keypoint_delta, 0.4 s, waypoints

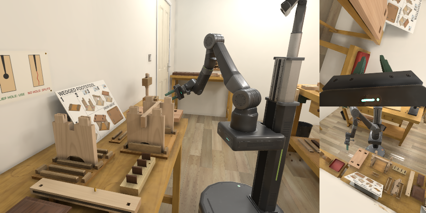R 64 335 1451, -89 41 -18, -36 -89 -29, 42. Base. Camera 441, 0 27 96, 100 -1 0

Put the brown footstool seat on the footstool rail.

R475560507512460400539450412
